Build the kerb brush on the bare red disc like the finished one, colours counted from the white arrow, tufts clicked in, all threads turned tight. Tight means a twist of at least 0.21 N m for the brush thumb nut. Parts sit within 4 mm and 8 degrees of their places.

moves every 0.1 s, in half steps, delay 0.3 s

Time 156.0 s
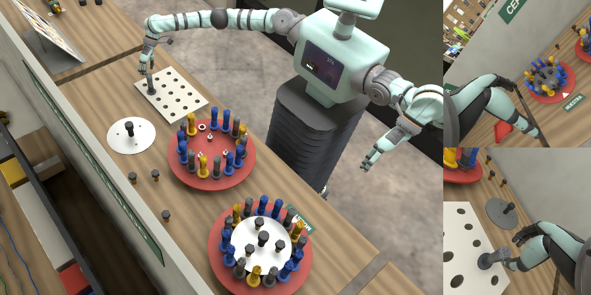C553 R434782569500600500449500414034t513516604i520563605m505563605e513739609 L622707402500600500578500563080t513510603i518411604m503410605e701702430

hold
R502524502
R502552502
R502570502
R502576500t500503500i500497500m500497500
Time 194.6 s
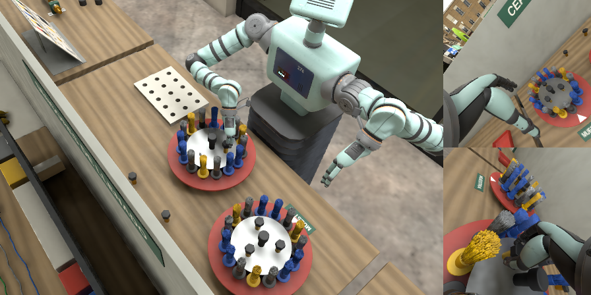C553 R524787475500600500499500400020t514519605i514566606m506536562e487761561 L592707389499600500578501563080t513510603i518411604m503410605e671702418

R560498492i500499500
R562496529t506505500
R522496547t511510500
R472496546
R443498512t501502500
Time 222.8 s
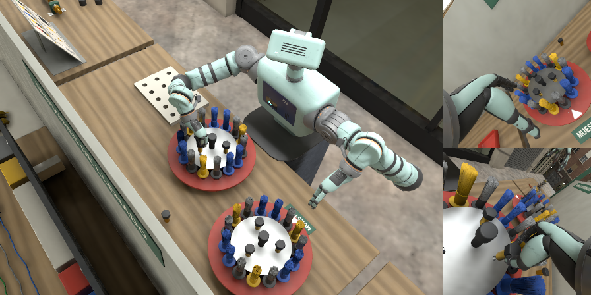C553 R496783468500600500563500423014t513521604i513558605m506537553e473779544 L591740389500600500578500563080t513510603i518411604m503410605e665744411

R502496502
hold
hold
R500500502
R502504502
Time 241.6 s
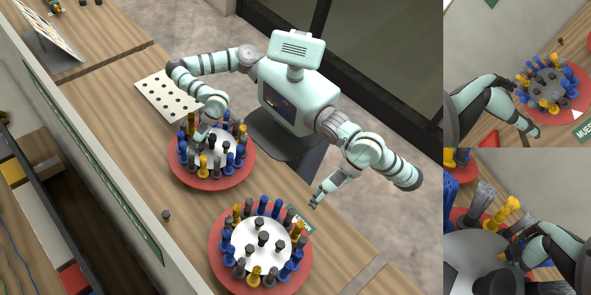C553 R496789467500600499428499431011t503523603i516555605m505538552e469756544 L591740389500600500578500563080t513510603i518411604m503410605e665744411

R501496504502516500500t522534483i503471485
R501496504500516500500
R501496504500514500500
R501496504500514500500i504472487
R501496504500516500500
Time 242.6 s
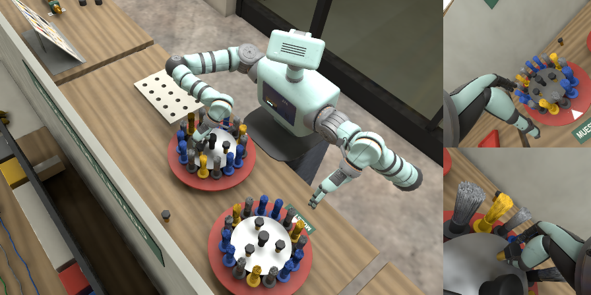C553 R496789468500600499411499454012t507522604i514556605m505538552e471746538 L591740389500600500578500563080t513510603i518411604m503410605e665744411

R501496504500498500500
R501496504500492500500
hold
hold
hold
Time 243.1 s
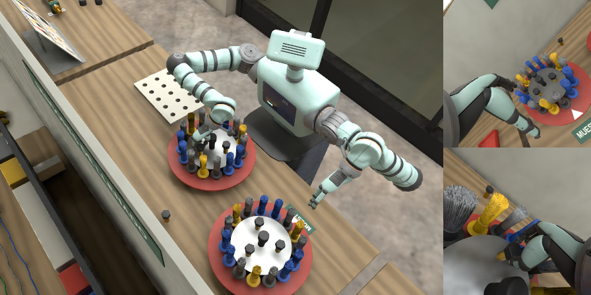C553 R496789468499600500407499462012t506522604i514556605m505538552e472742536 L591740389500600500578500563080t513510603i518411604m503410605e665744411

R502496502500520500500
R502496502500538500500
R502496502500544500500e526438466
R503496505500540500500e534418471
R501496504500528500500e528436481
Rt524533484i504471486
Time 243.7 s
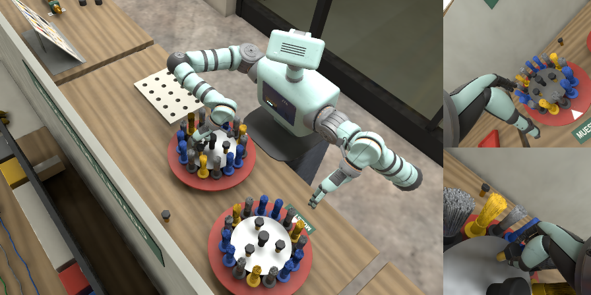C553 R496789468499600499404499473012t505522603i514556605m505538552e473738533 L591739389500600500578500563080t513510603i518411604m503410605e665744411

hold
hold
R501496504500500500500
hold
hold
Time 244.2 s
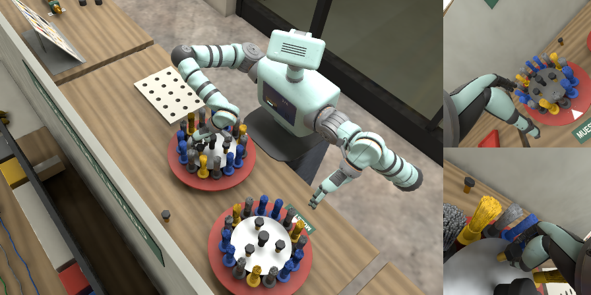C553 R496789467499600499400499490011t502523603i515556605m505538552e478727530 L591740389500600500578500563080t513510603i518411604m503410605e665744411

hold
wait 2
Li499500500m500510501
Li497500500m500537490
Li496500500m501549470
Li496500500m502537462
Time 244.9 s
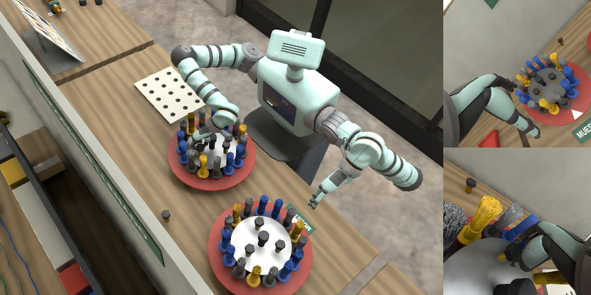C553 R496789467499600499401499489011t502523603i515555605m505538552e478728530 L591740389500600500578500563080t513510603i518411604m503411605e665744411

Lm502517470
Lm501505486
Lm500502494
Lm500501496
Rt516520495i501483494 Lm500500497
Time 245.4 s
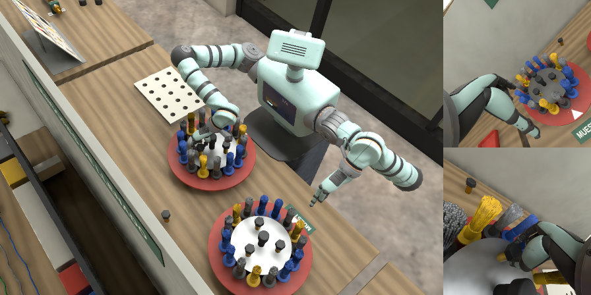C553 R496789467499600499401499489011t502523603i515555605m505538552e478728530 L591740389500600500578500563061t513510603i513412604m505462568e665744411

Rt502502500i500498500
Rt500499500i500501500
Rt501498500i499502500
Rt502498500i499502500
Rt502498500i500502500
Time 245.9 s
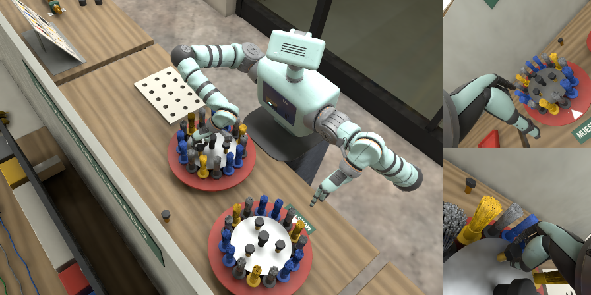C553 R496789467499600499401499489013t500522603i516557605m505538552e478727530 L591740389500600500578500563060t513511603i513412604m505463562e665744411

Rt505491501i499507500m500499503
Rt507494501i498508500m500499506
Rt508496501m500499507
Rt506500501i498501500m500500505
Ri499497500m500500504
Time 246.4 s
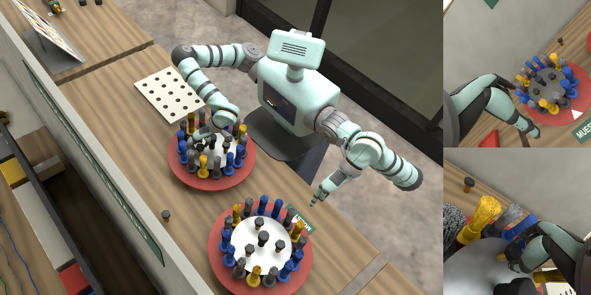C553 R496788468499600499400499490021t504516603i515563605m505537554e478727530 L591739389500600500578500563060t513511603i513412604m505463562e665744411

Rt502501500m500500503
hold
hold
R499486504t501500500
R499460508
R492438521
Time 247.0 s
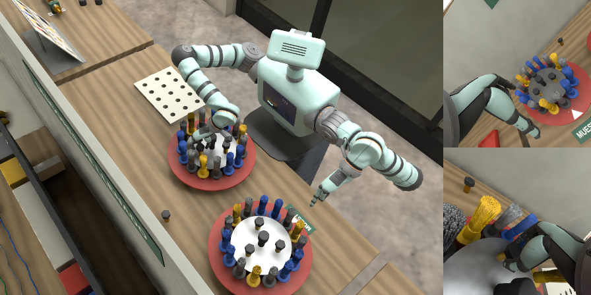C553 R496788468499600499400499490023t512515604i513564605m505536562e478727530 L591740389500600500578500563060t513511603i513412604m505463562e665744411

R482426546
R471430570e487466585
R462444587e483484598
R457456594e485494609
R456460598e492500614
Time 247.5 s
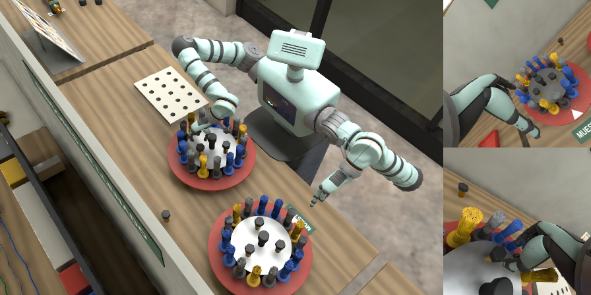C553 R494777472499600499400499490022t512515604i513563605m505536562e478719537 L591740389500600500578500563060t513511603i513412604m505463562e665744411

R458462598
R459462596
R459462596502500498500
R456462598
R456462600
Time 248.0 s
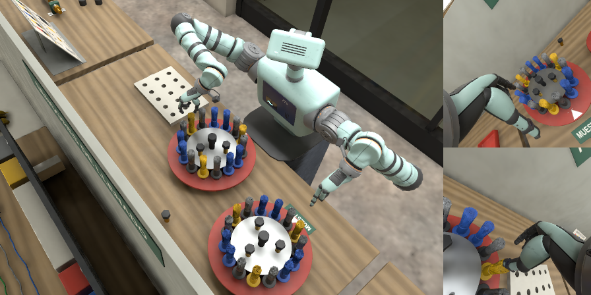C553 R481764499499600498400499490022t513515604i513563605m505536562e476718574 L591739389500600500578500563060t513511603i513412604m505463562e665744411

R456462598
R457462596
R459460596
R459460594
R460464590502502500500
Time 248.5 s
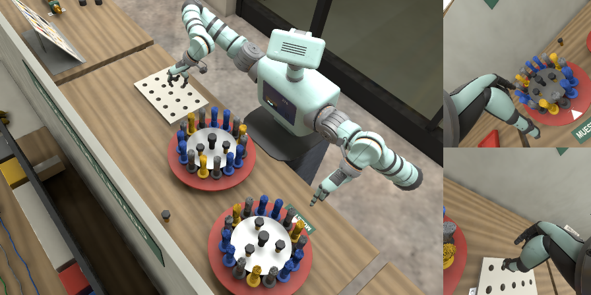C553 R470754525500600499401500490022t513515604i513563605m505536562e488724605 L591739389500600500578500563060t513511603i513412604m505463562e665744411

R466468579
R476476557502500500500
R486486534
R495492515
hold
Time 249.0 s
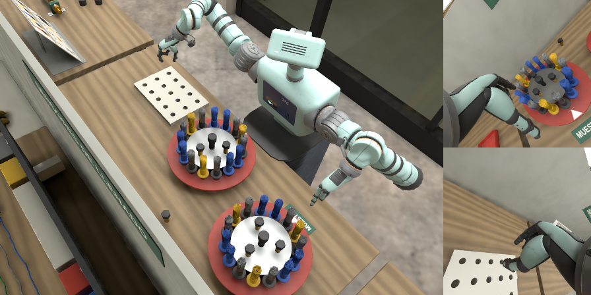C553 R460745547500600499400500491022t513515604i513563605m505536562e500728618 L591739390500600500578500563060t513511603i513412604m505463562e665744411

hold
hold
hold
hold
R502498500
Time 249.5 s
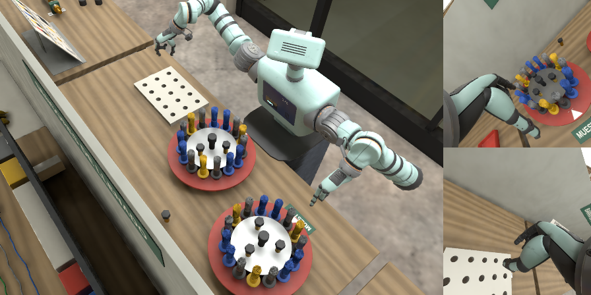C553 R458743552500600500400500490022t513515604i513563605m505536562e502729620 L591739389500600500578500563060t513511603i513412604m505463562e665744411

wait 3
L502498500
L501500492503496505500
L499502482506492511500e495520493
L497506471509490516500e492532488
L492512462515488519500e488538486
L486518455519486522500e483542483
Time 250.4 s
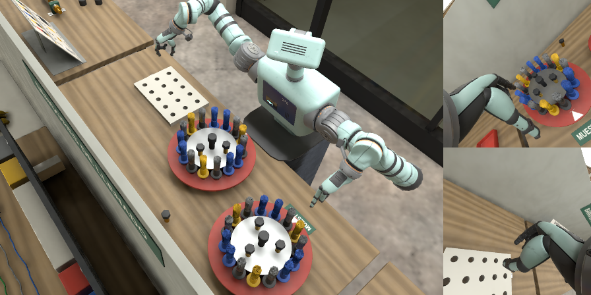C553 R458744551500600500400500490022t513515604i513563605m505536562e502729620 L591740388497600502576501565060t513511603i513412604m505463562e665744411

Re500500500 L472524450522486524500e472552477
L454530449524486527500e456558472
L434534450526488527500e439558467
L410536456526492525500e421554464
L384536469525496521500e407550465
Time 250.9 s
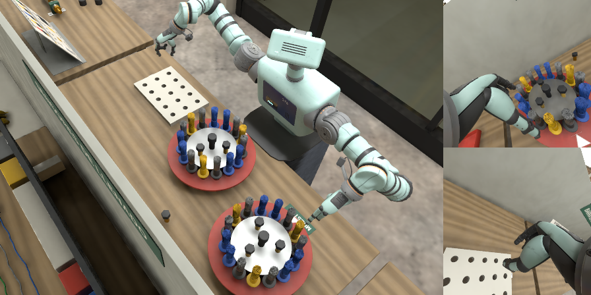C553 R458744551500600500400500490022t513515604i513563605m505536562e502729620 L585745376476596517568503574060t513511603i513412604m505463562e661755407

L358528487522500516500e390532466
L338522508516506511500e375520472
L324526532508514501500e361506480
L319528559499524492500e354486488
L323522580489528484500e351472502
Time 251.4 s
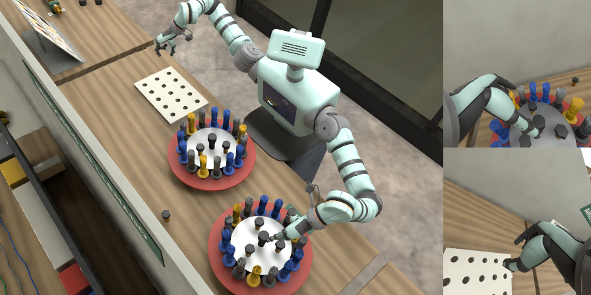C553 R458743551500600500400500490022t513515604i513563605m505536562e502729620 L553755368459583538565497576060t513511603i513412604m505463562e638767397

R502498502 L337510595479528482500e355458515
L354498602471526481500e369444528
L379488598465524482500e386436537
L403482588462520485500e401436541
L424478574462516487500e421438543
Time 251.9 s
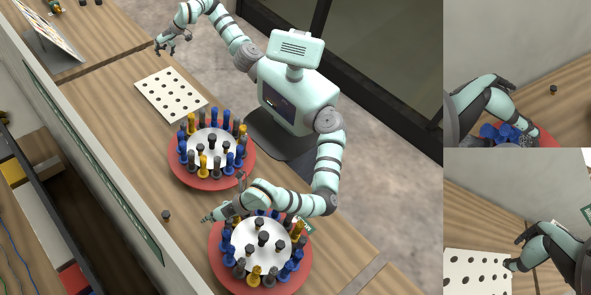C553 R457744551500600500400500491022t513515604i513563605m505536562e502729620 L503761389484592537581491558060t513511603i513412604m505463562e592758398

L443478559465512490500e438446542
L457478545471508493500e451456538
L474480530478504496500e471468527
L489488516486502500500e483482515
L497492508494502501500
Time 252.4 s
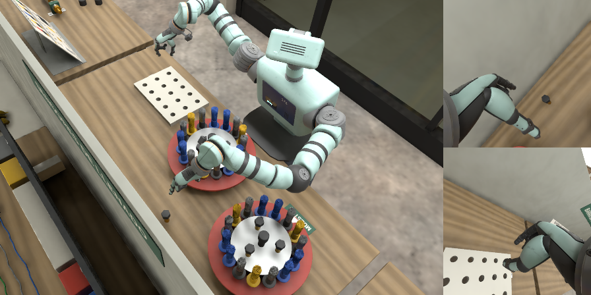C553 R457744552500600500400500491022t513515604i513563605m505536562e502729620 L484757406499600508587497548060t513511603i513412604m505463562e574744407

hold
hold
hold
hold
hold
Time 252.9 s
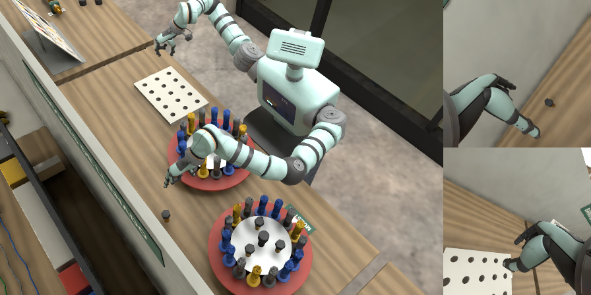C553 R457744551500600500400500490022t513515604i513563605m505536562e502728620 L481755409500600500588500547060t513511603i513412604m505463562e570739411

L506496499
L508494499
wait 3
Le498492502
Le504476501
Le512466500
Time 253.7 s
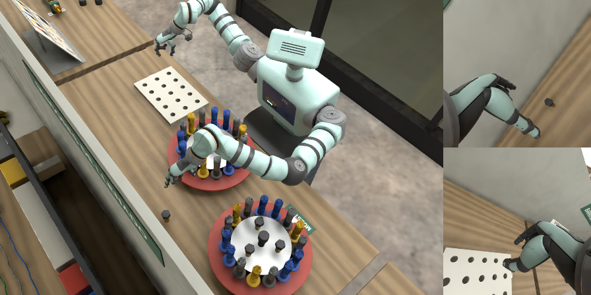C553 R457744551500600500400500490022t513515604i513563605m505536562e502728620 L481755409500600500588500547060t513511603i513412604m505463562e570739410

Le512462502
hold
hold
hold
L492516497t500497501i500503501
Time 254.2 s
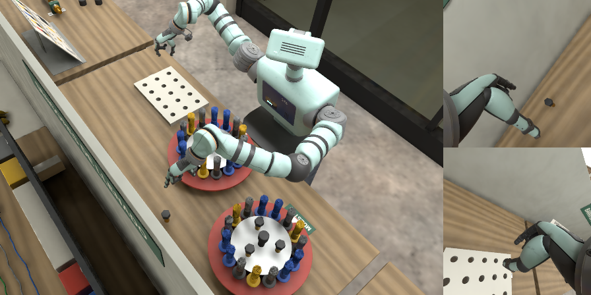C553 R457744551500600500400500490022t513515604i513563605m505536562e502729620 L481755409500600500588500547060t513511603i513412604m505463562e573732410

L481536493t500491501i500509501
L469554490t500489501i500512501e471524513
L461568489t500488500i500510500
L461578489t500489500
L467584490t500488500i500506499
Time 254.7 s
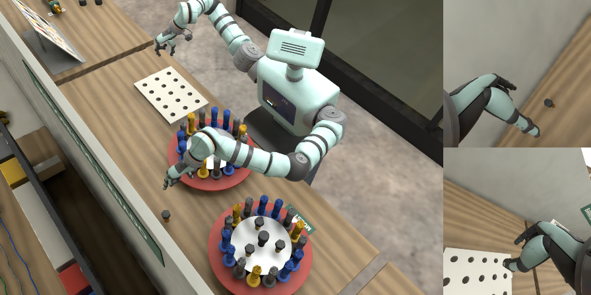C553 R458744551500600500400500490022t513515604i513563605m505536562e502729620 L479759408500600500588500547055t513507604i513416606m505463562e571734411

L475586492t500494500i500508499
L483588493t500496500i500504500
L491584496t500501500
L496576499t501488499i501512499m500500499
L500558500t500499500i500502500m500501500
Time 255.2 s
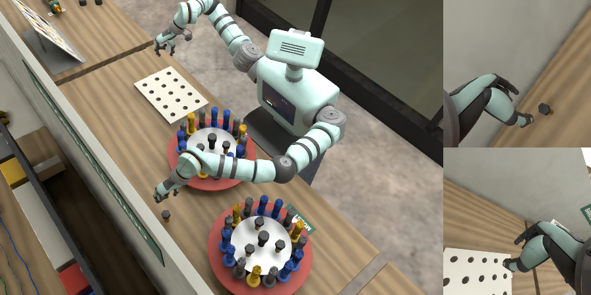C553 R457744551500600500400500490022t513515604i513563605m505536562e502729620 L468784406500600500588500547030t513490605i513432605m505463562e563748416

L504536501t500490499i500510499m500500499
L504514499t499503500i499496500m500500501
hold
hold
hold
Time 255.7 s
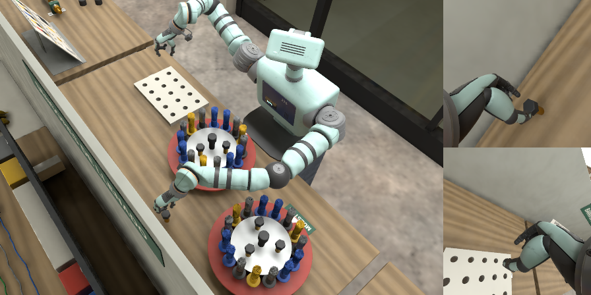C553 R457744551500600500400500490022t513515604i513563605m505536562e502729620 L466800405500600500588500547021t513484604i513438605m505464562e562755416

hold
Le495484503
Le495470505
Le497468506
Le493472507
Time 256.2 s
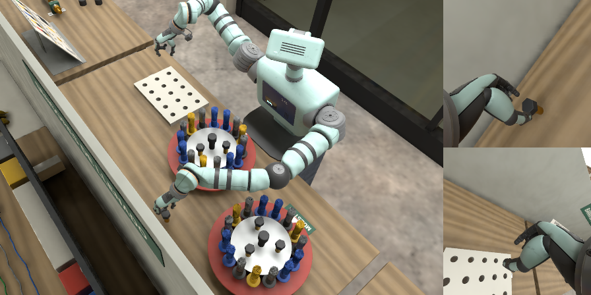C553 R457744551500600500400500490022t513515604i513563605m505536562e502729620 L466801405500600500588500547025t512487604i512435605m505464563e562755416

hold
hold
hold
hold
L504516501502500500500
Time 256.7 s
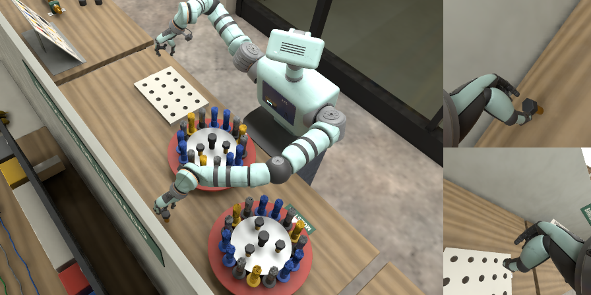C553 R457744551500600500400500490022t513515604i513563605m505536562e502729620 L466800405500600500588500547025t512487604i512435605m505464563e561748417

L502532498
L502534498
L502526500
L504512501
hold
hold
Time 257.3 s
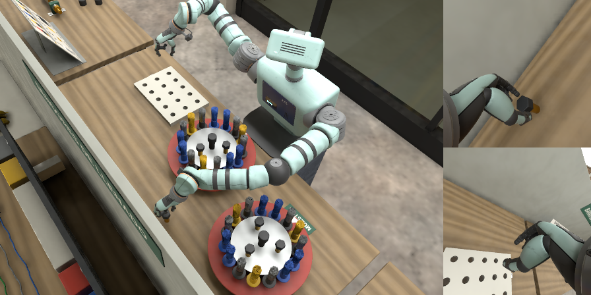C553 R457744551500600500400500490022t513515604i513563605m505536562e502729620 L466806405500600501588500547025t512487604i512435605m505464563e561751417

Lt500497500i500502500
Lt500491500i500508500
Lt500498500i500502500
Lt501494499i501505499m500500499
Lt500497500i500504500
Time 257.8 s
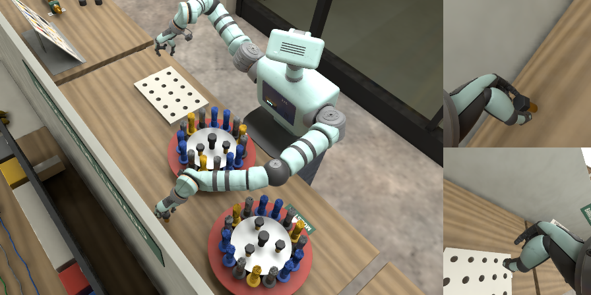C553 R457744551500600500400500490022t513515604i513563605m505536562e502729620 L466808405500600501588500547021t512484604i512437605m505464563e561752417

hold
Lt500501500i500499500
Lt501496499i501505499
L504498499t501490498i501510498m500500497
Lt501488497i501512497
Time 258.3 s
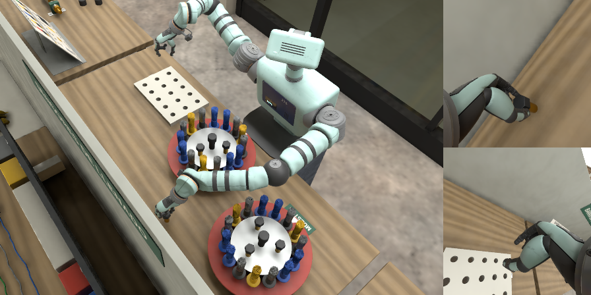C553 R457744551500600500400500490022t513515604i513563605m505536562e502729620 L466808405500600501588500547015t513480604i513441605m505464562e561752417

hold
Lt501487497i502513497m500500497
hold
Lm500500497
L504492501
